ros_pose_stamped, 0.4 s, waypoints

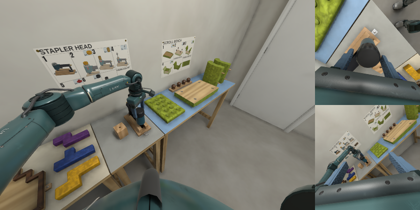R 172 -354 515, 88 37 -30, 23 -88 -41, 110. L 567 80 166, -2 0 -100, -90 44 1, 72. Base. Head -3 40. Camera 114 -5 590, 77 -4 -64, -5 -100 0
right_pose: {position: {x: 0.1717, y: -0.3539, z: 0.5148}, orientation: {x: -0.805, y: 0.023, z: -0.541, w: 0.242}}
right_gripper: {position: 0.1100}
left_pose: {position: {x: 0.5670, y: 0.0803, z: 0.1665}, orientation: {x: 0.528, y: -0.849, z: -0.003, w: 0.008}}
left_gripper: {position: 0.0725}
base: {forward: 0.0000, left: 0.0000, turn_left: 0.000}
head: {pan: -0.052, tilt: 0.698}

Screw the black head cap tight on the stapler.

right_pose: {position: {x: 0.1716, y: -0.3537, z: 0.5150}, orientation: {x: -0.805, y: 0.023, z: -0.541, w: 0.242}}
left_pose: {position: {x: 0.5651, y: 0.0801, z: 0.1660}, orientation: {x: 0.846, y: -0.534, z: -0.004, w: 0.006}}
